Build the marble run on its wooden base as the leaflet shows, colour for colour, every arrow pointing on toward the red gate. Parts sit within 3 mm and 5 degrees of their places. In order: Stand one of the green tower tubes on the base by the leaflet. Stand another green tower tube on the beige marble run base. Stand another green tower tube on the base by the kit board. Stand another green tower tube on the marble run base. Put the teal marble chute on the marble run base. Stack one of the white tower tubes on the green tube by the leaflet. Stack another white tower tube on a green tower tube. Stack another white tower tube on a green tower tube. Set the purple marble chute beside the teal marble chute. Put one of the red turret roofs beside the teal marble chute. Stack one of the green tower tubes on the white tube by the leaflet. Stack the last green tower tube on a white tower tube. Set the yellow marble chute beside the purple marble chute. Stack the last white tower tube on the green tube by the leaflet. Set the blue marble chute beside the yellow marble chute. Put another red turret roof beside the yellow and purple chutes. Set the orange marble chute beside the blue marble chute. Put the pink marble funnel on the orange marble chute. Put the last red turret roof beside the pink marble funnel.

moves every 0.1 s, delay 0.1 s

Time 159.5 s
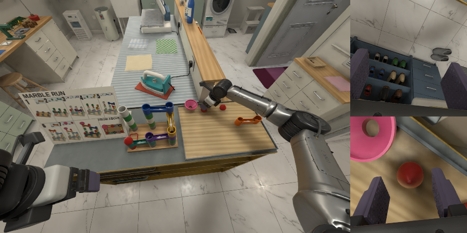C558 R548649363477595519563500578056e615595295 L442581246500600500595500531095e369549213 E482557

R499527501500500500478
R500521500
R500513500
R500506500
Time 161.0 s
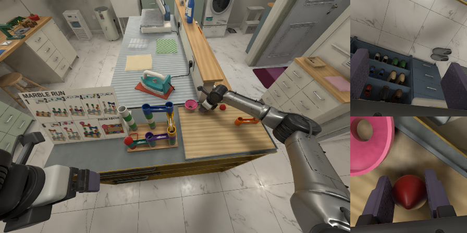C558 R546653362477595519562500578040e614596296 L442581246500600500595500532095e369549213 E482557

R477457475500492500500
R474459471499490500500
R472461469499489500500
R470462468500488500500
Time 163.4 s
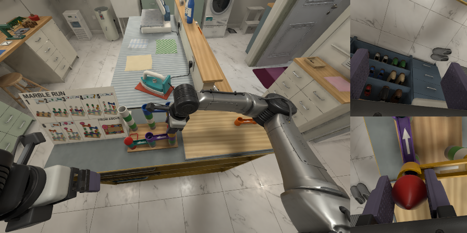C558 R496613305470595497489500599040e589586309 L442581246500600500595500531095e369549213 E482557

R500505500500500499500
R499510500
R499511500
R500509500
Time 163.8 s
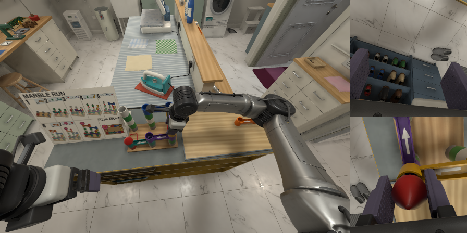C558 R496616305471596497489500599040e589588308 L442581246500600500595500532095e369549213 E482557

R500509500
R500508500
R500505500
hold
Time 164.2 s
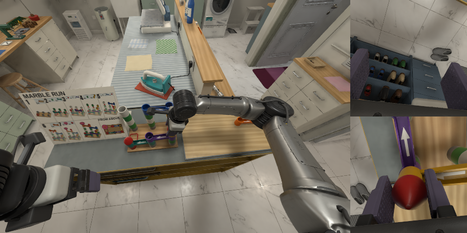C558 R496619305471596497489500599040e589590308 L442581246500600500595500531095e369549213 E482557

hold
R500500500500500500500
hold
hold
hold
R500500500500500500516
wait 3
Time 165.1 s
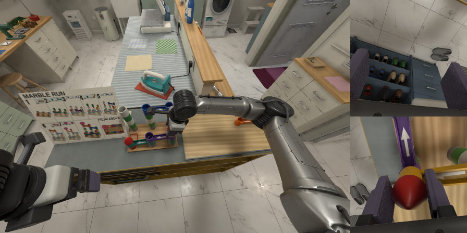C558 R496619305471596497489500599049e590590308 L442581246500600500595500531095e369549213 E482557

hold
hold
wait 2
R502492500
R507485501
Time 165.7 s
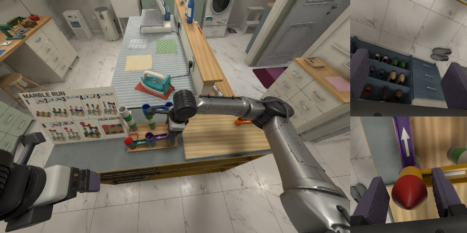C558 R496619305471596497489500599056e590589308 L442581246500600500595500531095e369549213 E482557

R520484506500500499500
R535488510500500498485
R546498512500500498500
R551507513500500497500
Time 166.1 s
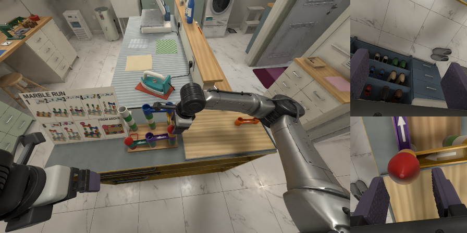C558 R507613308472596497489500599055e602586305 L442581246500600500595500531095e369549213 E482557

R553513514500500496500
R553514514500500496500
R553513514501500496500
R554513514501500496500
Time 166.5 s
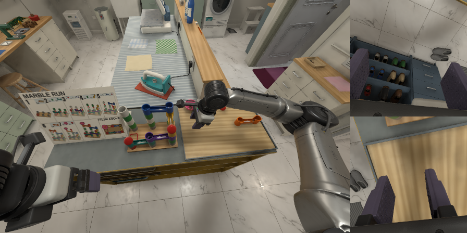C558 R530618314477597497489500599041e621585294 L442581246500600500595500531095e369549213 E482557

R553513514500500496500e534490474
R553514514500500495500
R554513515501500495500
R554513514501500495500
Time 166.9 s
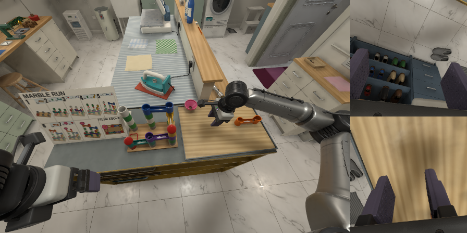C558 R553624320483599498489500599041e635581283 L442581246500600500595500531095e369549213 E482557

R553513514501500495500
R553513514500500495500
R553513514500500495500
R553513514501500496500
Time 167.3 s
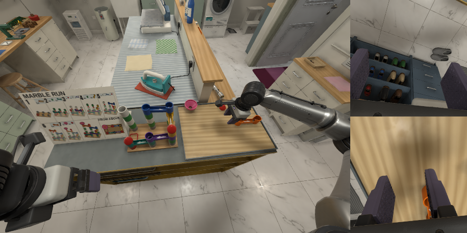C558 R577630327490600498489501599041e643578273 L442581246500600500595500531095e369549213 E482557

R553513514501500496500
R554513514501500496500
R553513514501500496500
R552513514500500496500
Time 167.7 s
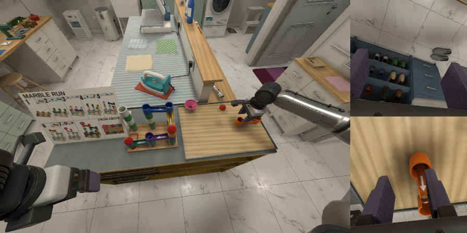C558 R600635333496600500488500599041e648576266 L442581246500600500595500531095e369549213 E482557

R548512513500500497500
R542511512501500498500
R529507508501500498500
R517504504
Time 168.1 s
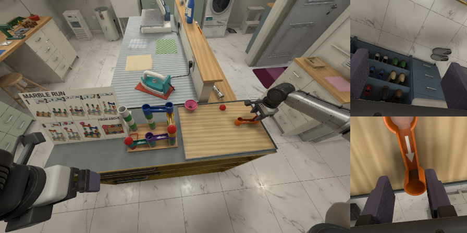C558 R620640339500600500488500599041e649576264 L442581246500600500595500531095e369549213 E482557

R507502502
R502501501
hold
hold
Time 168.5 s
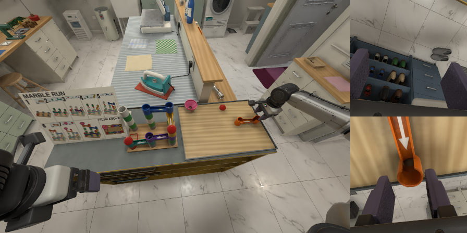C558 R623641339500600500488500599041e649576264 L442581246500600500595500531095e369549213 E482557

R493503499
R486506499
R479510498
R477513498
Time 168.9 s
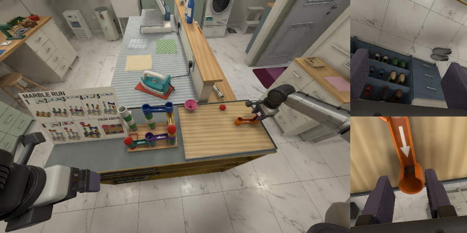C558 R618644339500600500488500599041e648577266 L442581246500600500595500531095e369549213 E482557

R482517498e495504508
R490520498
R496523499
R499525500500499500474
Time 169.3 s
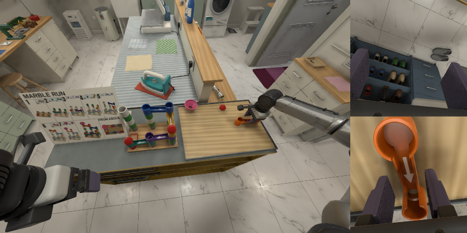C558 R612652338500600500488500599041e646580268 L442581246500600500595500531095e369549213 E482557

R500520500
R500512500
R500506500
hold
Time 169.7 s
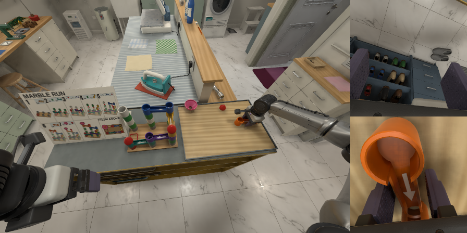C558 R612658338500600500487500599034e645582270 L442581246500600500595500531095e369549213 E482557

R500500500
R500499500500500500475
hold
hold
hold
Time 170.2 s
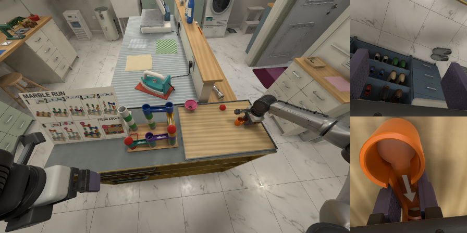C558 R612658338500600500487500599023e645582270 L442581246500600500595500531095e369549213 E482557

R500491500
R500480500
R497464501
R491451501
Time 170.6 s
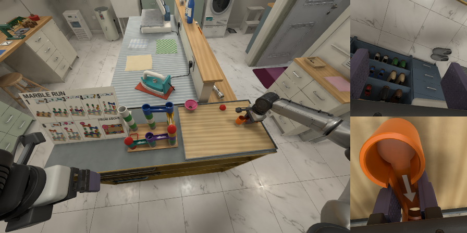C558 R611650338500600500487500599023e646579268 L442581246500600500595500531095e369549213 E482557

R481445501
R471448501
R458457501
R449465501
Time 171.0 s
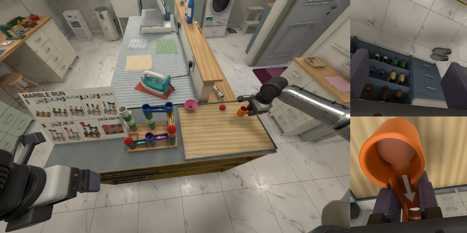C558 R599628338500600501487499599023e645577271 L443581246500600500595500531095e369549213 E482557

R443474502e479501529
R440481502
R439484502
R439486502499501501500
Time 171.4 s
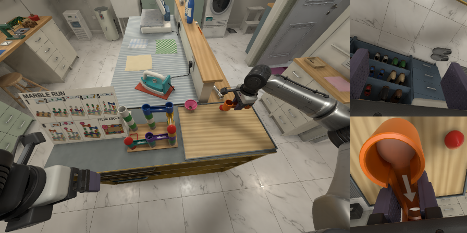C558 R574618339501600500487500599023e634578284 L442581246500600500595500531095e369549213 E482557

R438486502
R439486502500500500500
R439485502
R439485501e453497529
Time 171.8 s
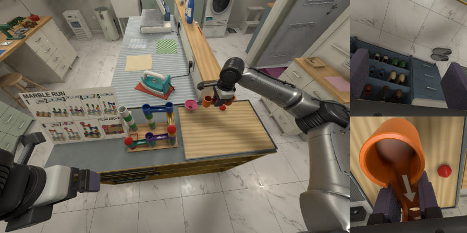C558 R547612340500600500488500599023e616580299 L442581246500600500595500531095e369549213 E482557

R439486502e452494526
R439486502
R439485501e449486520
R438485501e447479517
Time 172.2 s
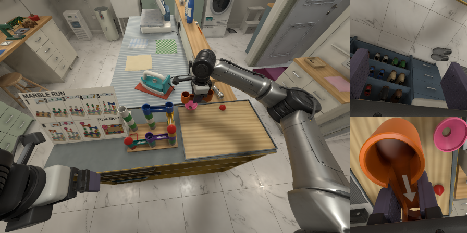C558 R520605340500600499488501599023e593576309 L442581246500600500595500531095e369549213 E482557

R439485502
R439485502
R439486502
R439486502
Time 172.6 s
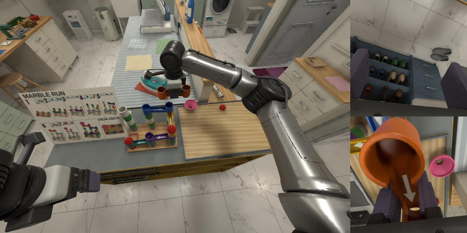C558 R493599341501600499488501599023e568570313 L442581246500600500595500531095e369549213 E482557

R439487502
R440491501
R449502501e446492489
R461514501e460499489
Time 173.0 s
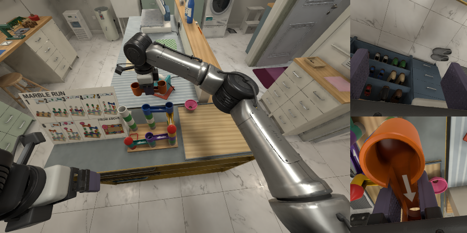C558 R468596341501600499488501599023e541565309 L442581246500600500595500532095e369549213 E482557

R478518502
R492516501
R500509501
hold
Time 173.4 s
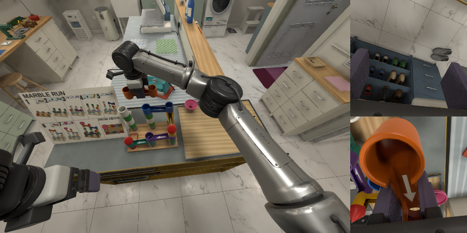C558 R462602341500600500488500599023e535567307 L442581246500600500595500531095e369549213 E482557

hold
R500500500500501500500
hold
hold
R495500493
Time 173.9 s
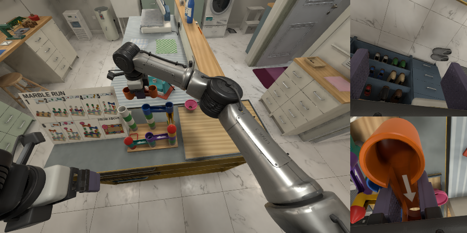C558 R462602341500600500489500599023e535568308 L442581246500600500595500531095e369549213 E482557

R489501484
R483502475500499500500
R481503471
R485505477
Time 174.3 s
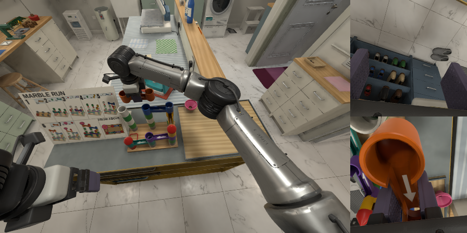C558 R457603333500600500488500599023e532569306 L442581246500600500595500532095e369549213 E482557

R491507486
R497509494
R499510498
R500510500
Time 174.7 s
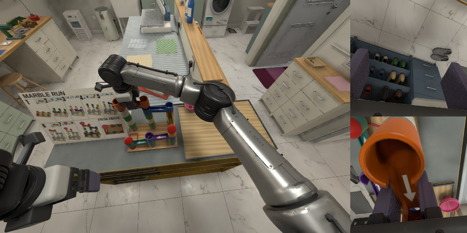C558 R453606328500600500488500599023e531571306 L442581246500600500595500531095e369549213 E482557

R500508500
R500505500
hold
hold
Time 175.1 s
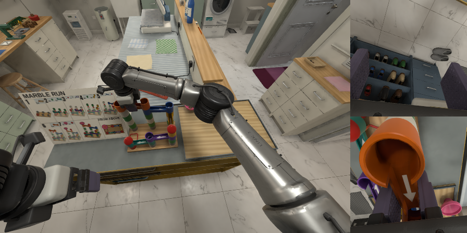C558 R453608328500600500488500599023e531573306 L442581246500600500595500531095e369549213 E482557

R500500500
hold
hold
hold
R500500500500500500519
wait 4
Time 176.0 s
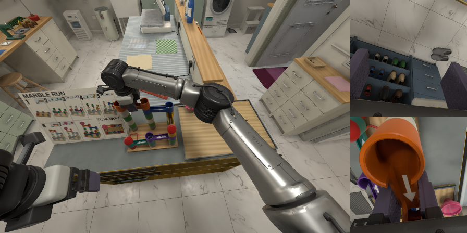C558 R453608328500600500488500599033e531573306 L442581246500600500595500531095e369549213 E482557

hold
hold
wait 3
R500493500
R501483500
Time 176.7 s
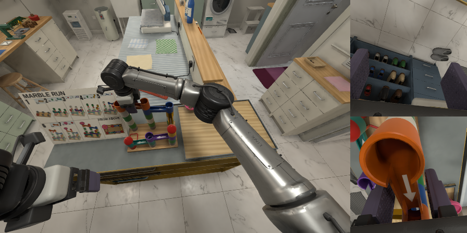C558 R453608328500600500488500599042e531572306 L442581246500600500595500531095e369549213 E482557

R504469502500502500500
R510461504500504500540
R521467509501508500540
R533480513502514500540e533483510
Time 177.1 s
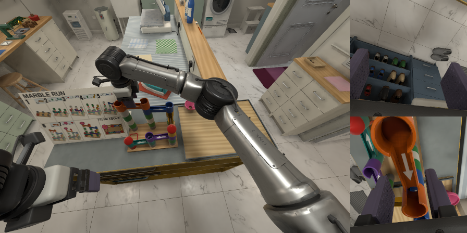C558 R456595329500600500492500600042e535565307 L442581246500600500595500531095e369549213 E482557

R545495517502521500540e546488512
R552505521502525500540e550499512
R555512522502528500500e552508509
R556513522503531501500e553509506
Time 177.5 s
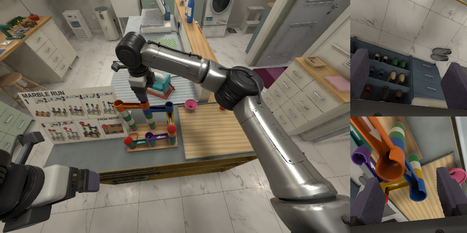C558 R476594337500600504525496597076e555564312 L443581246500600500595500531095e369550213 E482557

R557514522503533501500e551509503
R557511522503533502500
R555512523503533502500
R555514522503533502500
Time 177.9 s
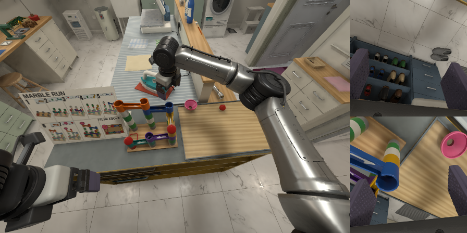C558 R501599347501600508568493573094e578568312 L442582246500600500595500531095e369550213 E482557

R552516520504532502500
R546521518504530503500
R532533513503528503500
R518546508503527503500e514520495
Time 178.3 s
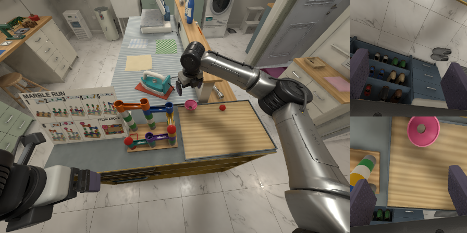C558 R522608356502599513594494533094e593574309 L442582246500600500595500531095e369549213 E482557

R507555503503526503500e507528495
R502557501503524503500
R500553500503520503500
R500544500503515503500
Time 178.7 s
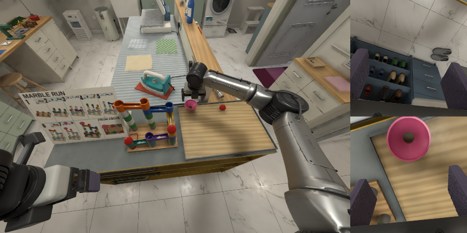C558 R525631357503599516600498495094e594587307 L442581246500600500595500532095e369549213 E482557

R500530500501508502500
R500518500
R500508501
hold
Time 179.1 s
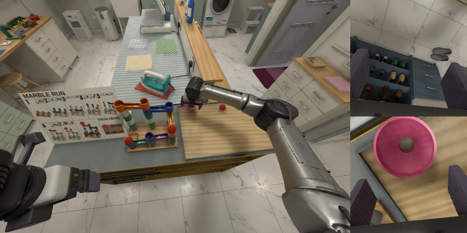C558 R525643357502598517599500485094e594592306 L442581246500600500595500531095e369549213 E482557

hold
R501502508
R503505516
R503508520
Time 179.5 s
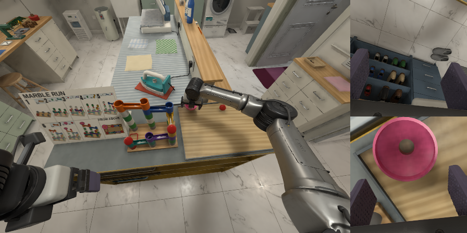C558 R526644359502598517599500485094e592592307 L442581246500600500595500531095e369549213 E482557

R503511519501500500500
R502516513
R501520507500500500481
R500518502
